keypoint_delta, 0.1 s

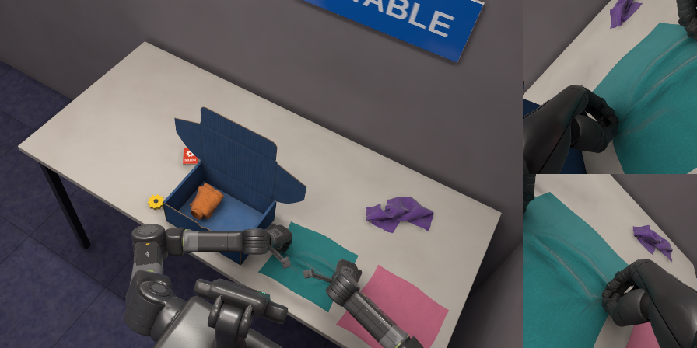R 301 1483 679, 1 100 3, 37 -4 93, 0, tips 16 46 121, 21 59 125, 4 58 124, -12 55 122, -28 57 109. L 123 1483 785, 3 100 3, -67 4 -74, 0, tips 17 -46 121, 22 -58 125, 4 -54 123, -12 -53 122, -28 -54 109. Base. Camera 2297, 3 81 59, 100 -4 0

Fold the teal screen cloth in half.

R500497501499499495502499504t502520490i499484494m500495498r500500500l500499500 L501498500499499499499499499t502480489i498517493m500504498r500499500l500500500 B500500500
